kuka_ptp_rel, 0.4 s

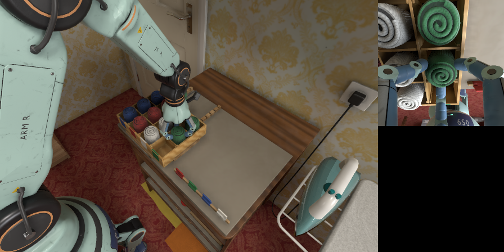R joints -17 20 118 -5 34 134, 387 127 99, 0 0 -100, -38 -92 0, 47, tips 0 -31 146, 28 16 146, -27 16 146. Torso joints 262. Base. Camera 169 -284 684, 35 54 -77, 83 -56 -1

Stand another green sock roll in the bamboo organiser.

PTP_REL {A1 0.03, A2 0.34, A3 -0.10, A4 -0.02, A5 -0.23, A6 0.00}
GRIP(56.8)
SET_thumb({thumb_x 0.0, thumb_y -14.0, thumb_z 3.2})
SET_index({index_x 15.4, index_y 9.1, index_z 4.2})
SET_middle({middle_x -15.3, middle_y 8.2, middle_z 4.1})
